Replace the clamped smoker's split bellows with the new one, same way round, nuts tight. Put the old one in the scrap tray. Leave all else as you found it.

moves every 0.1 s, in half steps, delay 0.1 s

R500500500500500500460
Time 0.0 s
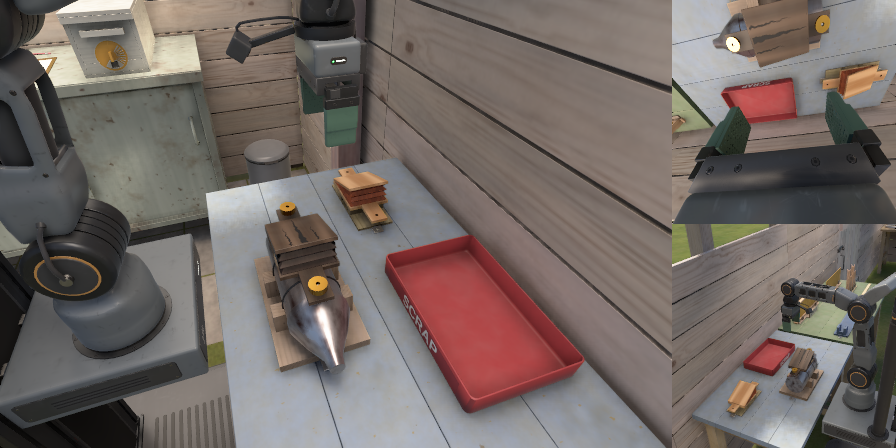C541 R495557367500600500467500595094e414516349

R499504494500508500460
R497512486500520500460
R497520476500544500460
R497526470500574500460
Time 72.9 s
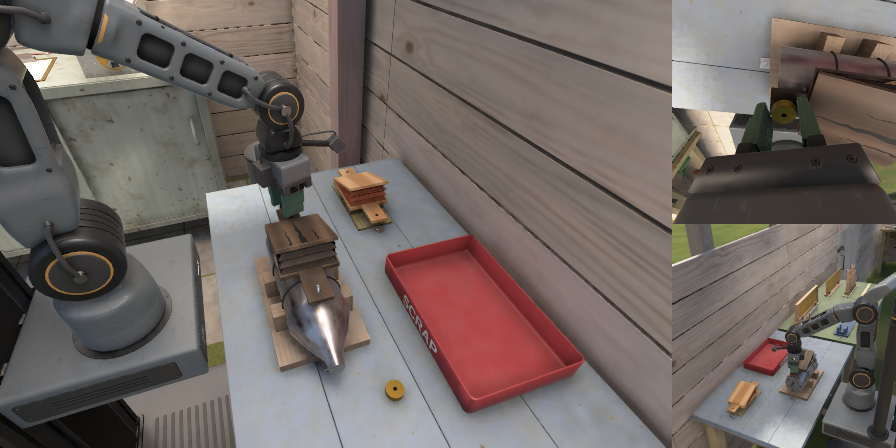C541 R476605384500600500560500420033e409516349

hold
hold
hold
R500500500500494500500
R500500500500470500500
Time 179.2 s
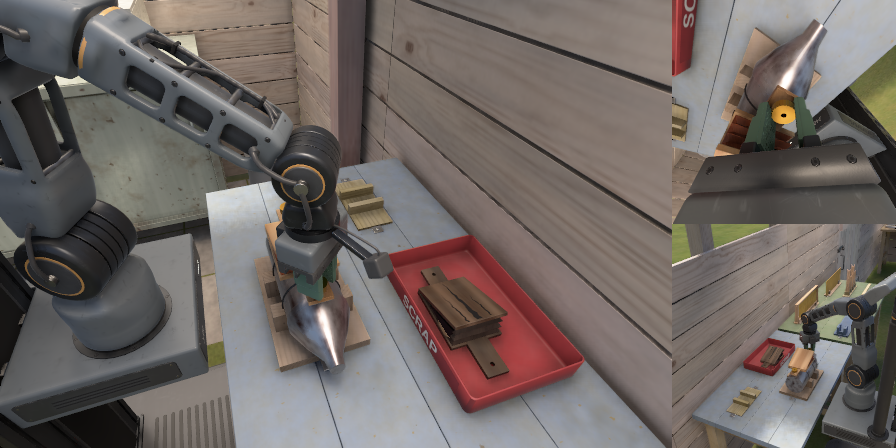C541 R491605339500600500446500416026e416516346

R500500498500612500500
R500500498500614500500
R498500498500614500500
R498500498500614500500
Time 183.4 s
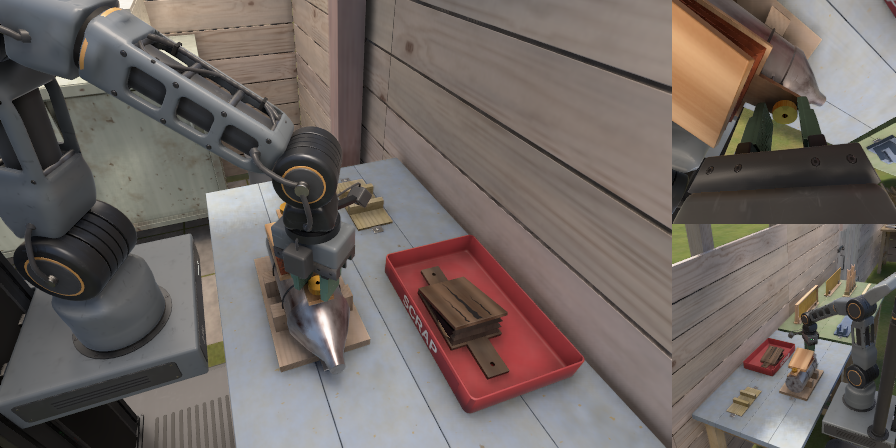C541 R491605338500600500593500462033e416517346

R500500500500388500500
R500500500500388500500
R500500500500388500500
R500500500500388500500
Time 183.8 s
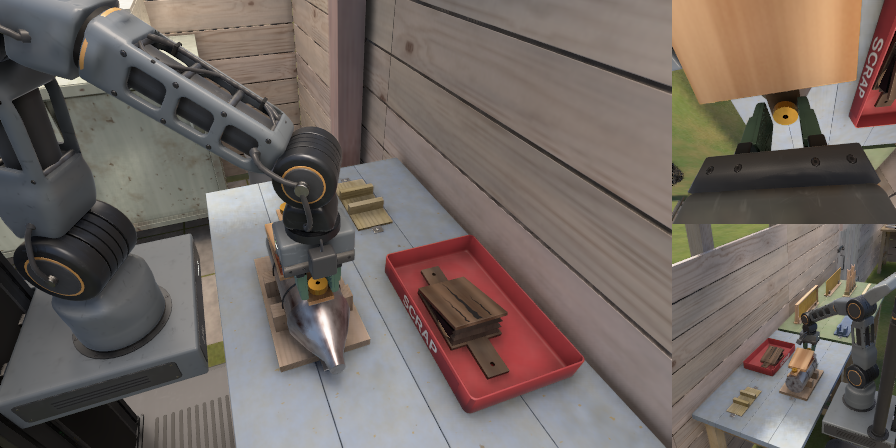C541 R491605338500600500590500543033e416517346

R500500500500388500500
R500500500500388500500
R500500500500386500500
R500500500500388500500
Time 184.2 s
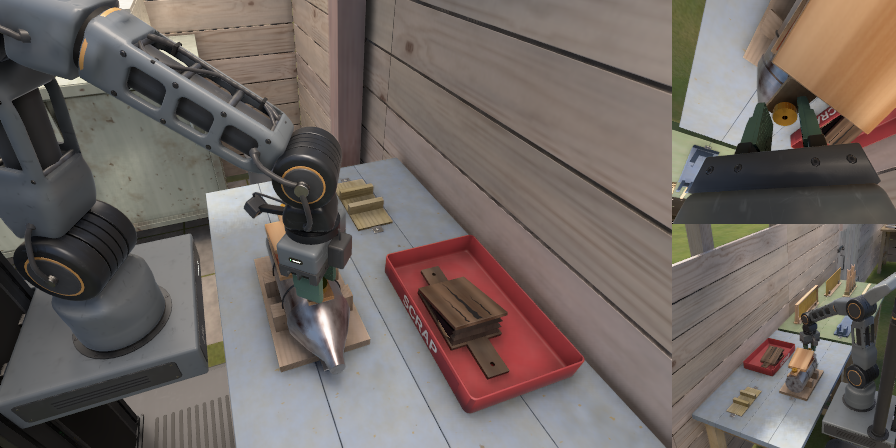C541 R491605338500600500519500598033e416517346

R500500500498386500500
R500500500498388500500
R500500500500388500500
R500500500500390500500
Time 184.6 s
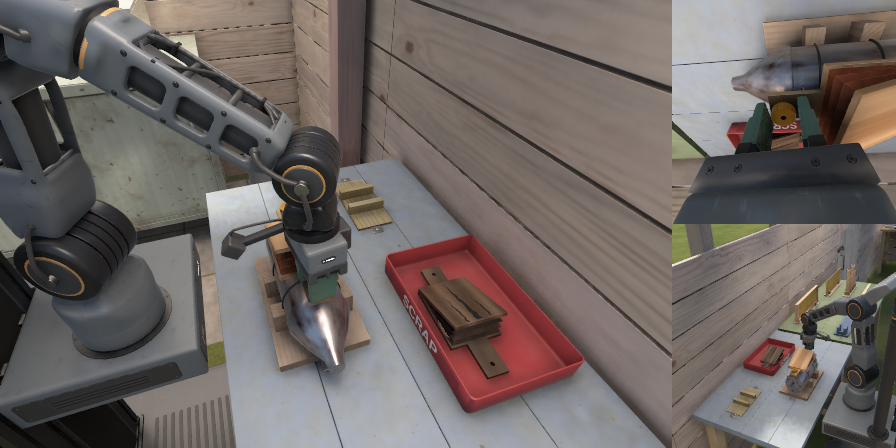C541 R491605338500600500449500586033e416516346

R500500500500388500500
R500500500500388500500
R500500500500388500500
R500500500498386500500
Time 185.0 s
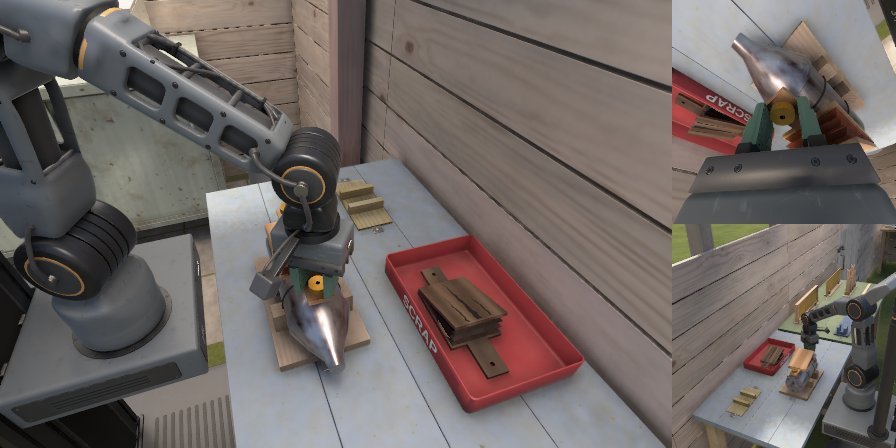C541 R491606338500600500402500520033e416517346

R500500500498386500500
R500500500500388500500
R500500500500388500500
R500500500500390500500
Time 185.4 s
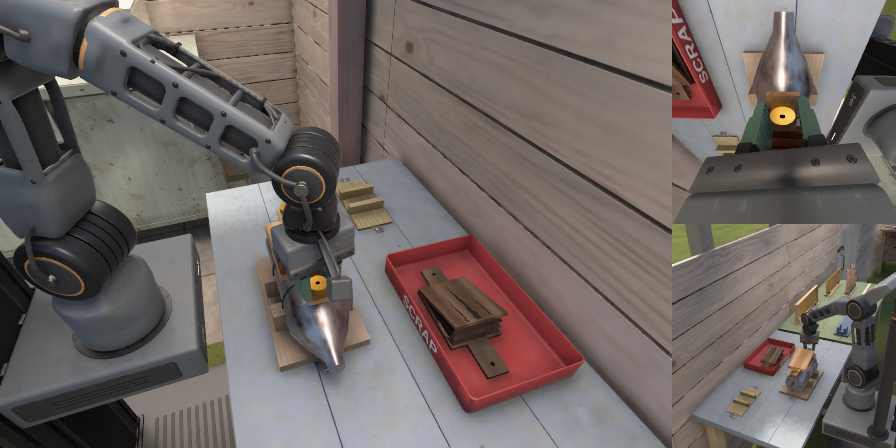C541 R491606338500600500420500441033e416516346

R500500500500404500500
R500500498500422500500
R500498500500454500500
hold
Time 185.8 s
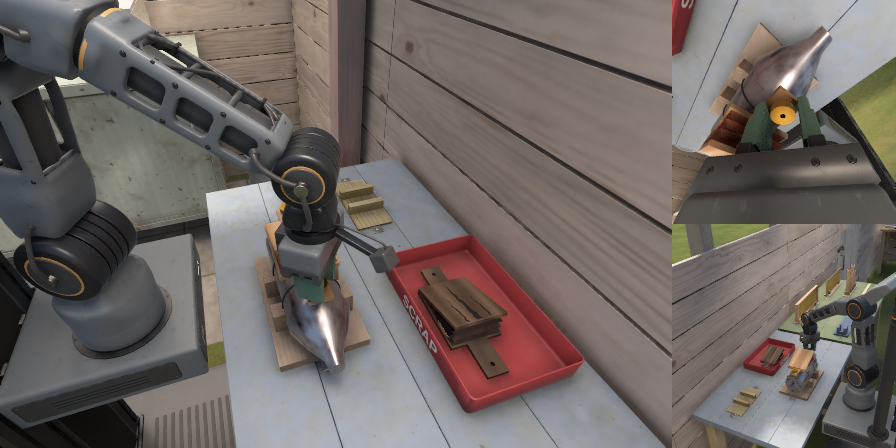C541 R491605338500600500474500404033e416516346

R502500500
R502500500500500500467
R500500500
hold
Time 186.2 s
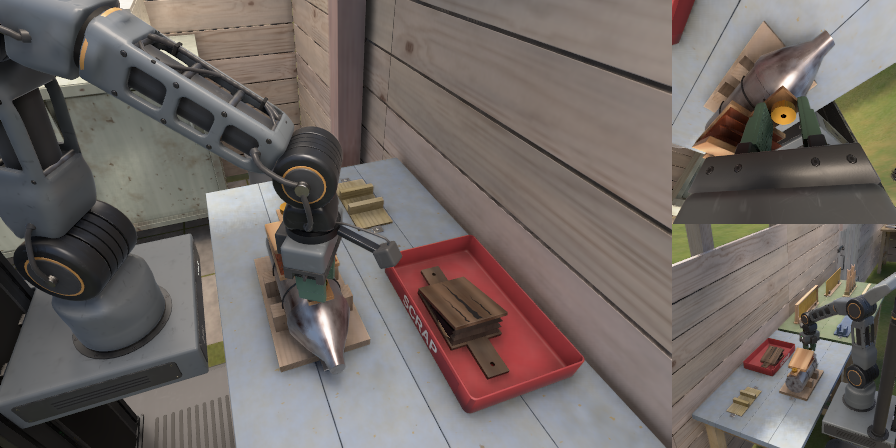C541 R491605338500600500475500403033e417517346

hold
hold
hold
hold
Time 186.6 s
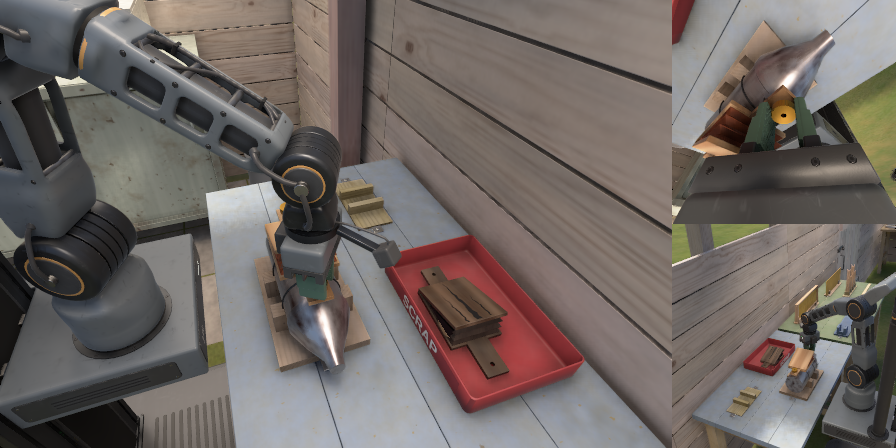C541 R491605338500600500475500403027e416516346

hold
R500500498500532500500
R500500498500564500500
R500500498500590500500
R500500498500604500500
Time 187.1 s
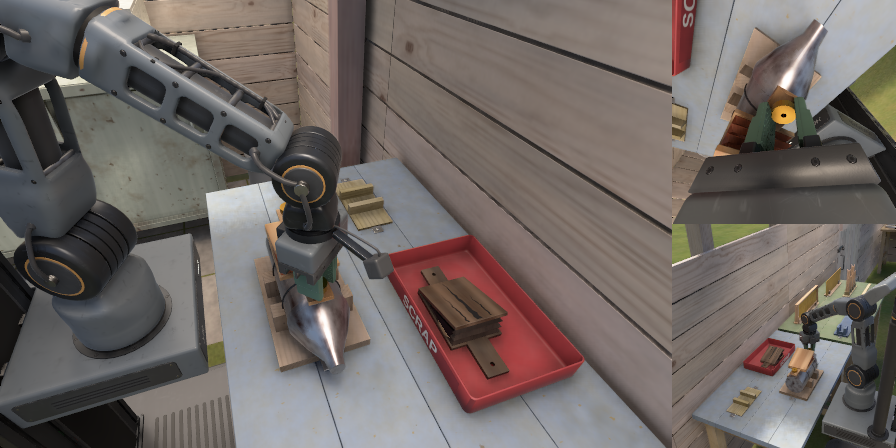C541 R491605339500600500447500415027e416517346

R500500498500612500500
R500500498500614500500
R498500498500612500500
R498500498500614500500
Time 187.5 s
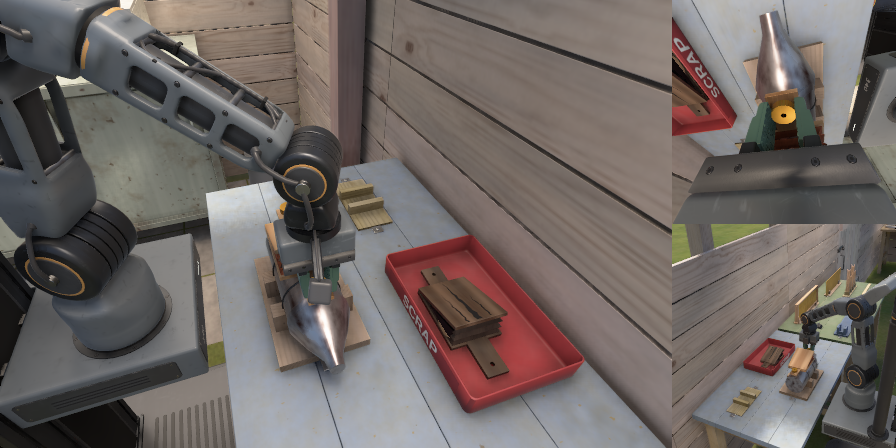C541 R491605339500600500402500481027e417517346

R498500498500614500500
R496500498500614500500
R496500498500614500500
R496500498500614500500
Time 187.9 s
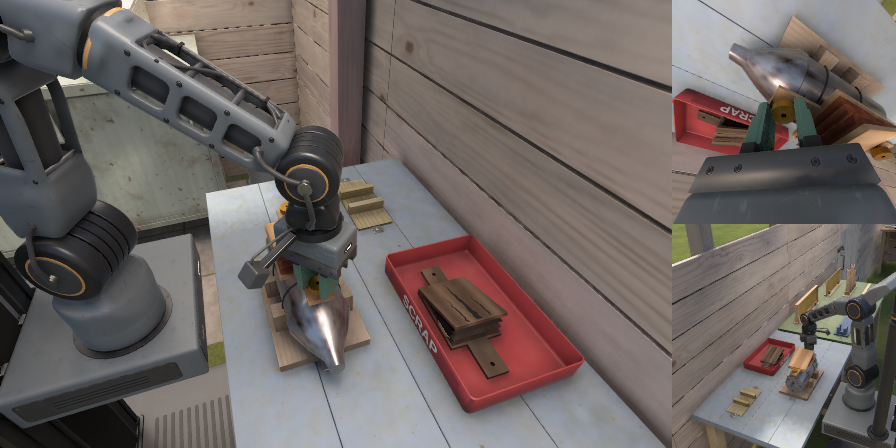C541 R492605339500600500420500560027e417517346

R496500498500614500500
R494500497500616500500
R494500497500614500500
R494500499500614500500
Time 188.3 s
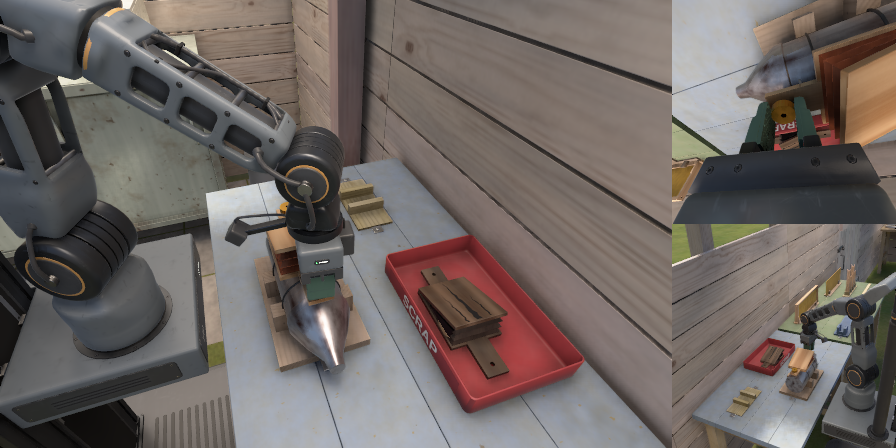C541 R492605338500600500501500600027e417517346

R494502499500614500500
R494502499502614500500
R494502501502612500500
R496502502502614500500
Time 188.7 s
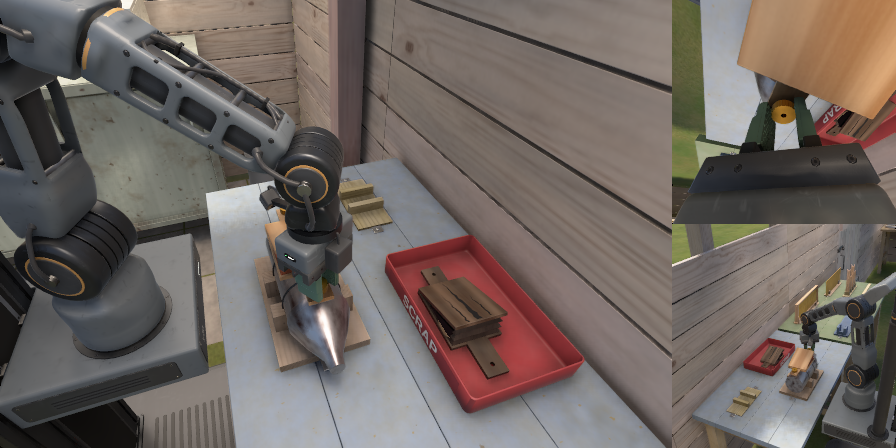C541 R492605338500600499568500573027e417517346

R496502502502612500500
R496502502502614500500
R496502502502612498500
R498502502502614498500
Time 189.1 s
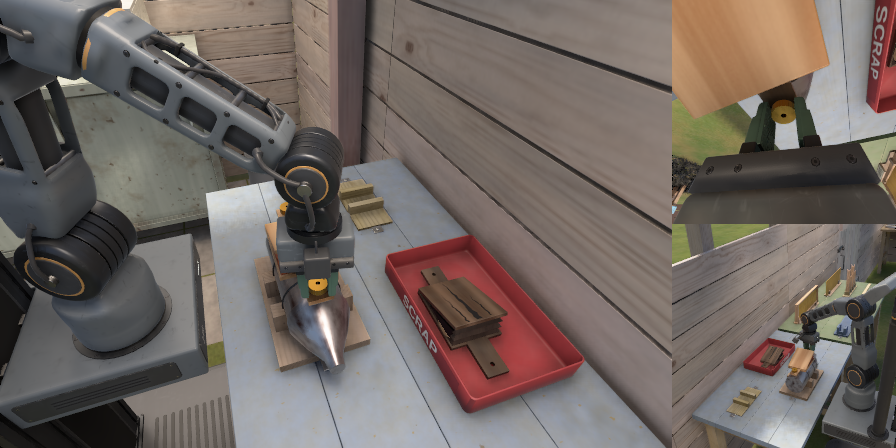C541 R491606338500600500600500499027e417517346

R498502502500612498500
R498502502500612498500
R500502502500612498500
R500502502500612500500
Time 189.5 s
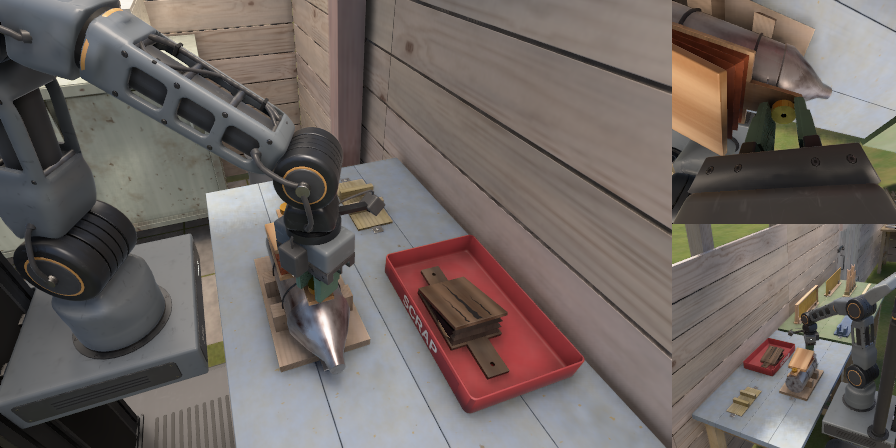C541 R491606338500600500567500426027e417517346

R500502502500598500500
R500502500500578500510
R500502500500546500506
hold
